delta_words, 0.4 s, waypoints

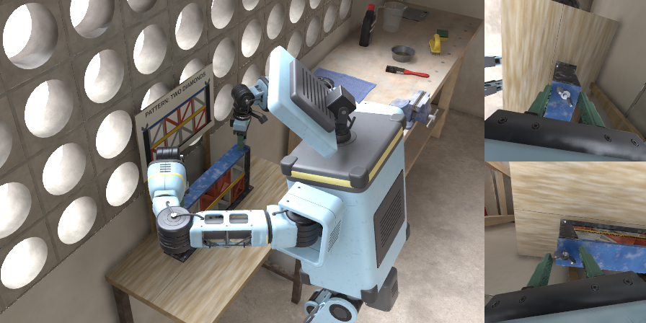R 13 1224 1663, 0 100 0, -21 0 -98, 51. L -217 1225 1300, 0 100 0, -85 0 52, 51. Base. Camera 1453, 1 62 78, 100 -1 0

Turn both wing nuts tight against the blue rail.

R right 0 ccw 21 L right 0 ccw 21 B500500500
